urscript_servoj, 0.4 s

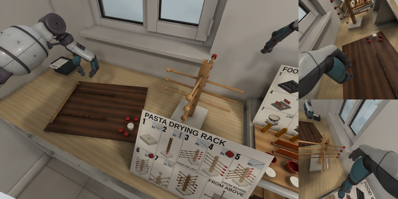R joints 95 61 -53 106 86 -76 3, 715 -286 423, 0 1 -100, 78 62 1, 119, tips 21 -14 152, 30 130 153, 6 130 155. L joints 66 61 -32 82 88 -87 -55, 698 525 199, -9 17 -98, -44 88 20, 18, tips 21 -39 154, 34 -77 155, 9 -77 155. Torso joints 483. Base. Head 17 48. Camera 190 23 685, 64 19 -74, 29 -96 0
servoj([1.6561, 1.0702, -0.9175, 1.8483, 1.5010, -1.3242, 0.0454]) # right
rq_move(0) # right
set_thumb([0.021, -0.014, 0.152]) # right
set_index([0.030, 0.130, 0.153]) # right
set_middle([0.006, 0.130, 0.155]) # right
servoj([1.1467, 1.0629, -0.5508, 1.4244, 1.5388, -1.5152, -0.9519]) # left
rq_move(217) # left
set_thumb([0.021, -0.039, 0.154]) # left
set_index([0.034, -0.077, 0.155]) # left
set_middle([0.009, -0.077, 0.155]) # left
set_torso([0.483])
set_base([0.000, 0.000, 0.0000])
set_head([0.2906, 0.8349])

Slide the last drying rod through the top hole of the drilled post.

servoj([1.6571, 1.0690, -0.9178, 1.8466, 1.5012, -1.3257, 0.0448]) # right
set_thumb([0.022, -0.013, 0.152]) # right
set_index([0.030, 0.130, 0.154]) # right
set_middle([0.005, 0.130, 0.155]) # right
servoj([1.1376, 1.0601, -0.5784, 1.1580, 1.5750, -1.5551, -1.4110]) # left
set_thumb([0.022, -0.039, 0.154]) # left
set_base([0.000, 0.000, -0.0001])
